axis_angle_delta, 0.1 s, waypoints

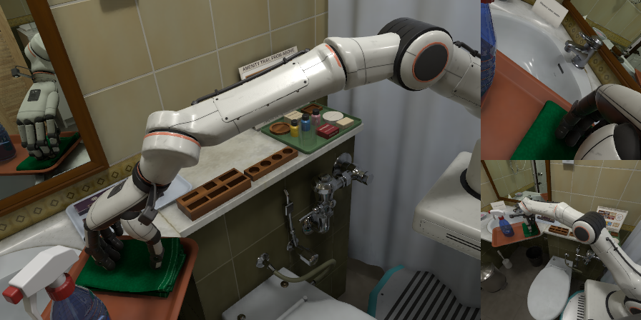R 511 711 39, 1 0 -100, 81 59 1, 70, tips 21 20 176, 30 112 178, 6 112 178, -18 113 173, -39 116 155. Base. Camera -34 878 577, 63 -55 -55, -71 -69 -12

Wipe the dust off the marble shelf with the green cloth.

position: 0.0 -0.1 -0.3; rotation: -0.25 0.83 -0.50 1.0; gripper: 6.1; thumb: 0.0 0.5 0.0; index: 0.0 -0.5 0.0; middle: 0.0 -0.5 0.0; ring: 0.0 -0.5 0.0; little: 0.0 -0.4 0.0
base: 0.0 0.0 0.0
